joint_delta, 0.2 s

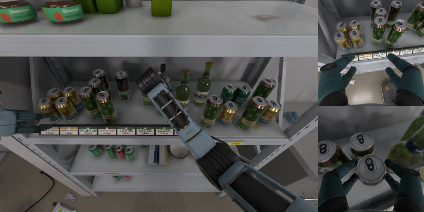R joints 48 -13 -36 74 -18 -94 143, 635 -22 146, 66 -24 -72, -35 -94 0, 58, tips 19 -36 130, 19 38 131, -19 38 131, -19 -38 131. L joints -6 36 43 137 60 -99 88, 419 398 208, 70 -11 -71, -15 -99 1, 71, tips 19 43 131, 19 -44 131, -19 -43 131, -19 44 131. Torso joints 933. Base. Head 0 45. Camera 135 2 556, 70 0 -71, 0 -100 0

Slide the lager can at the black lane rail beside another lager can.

R501500500510499491497515t500491500i500508500m500507500r500493500 L500500500500500500500501t500500500i500500500m500499500r500500500 B500500500 E500500
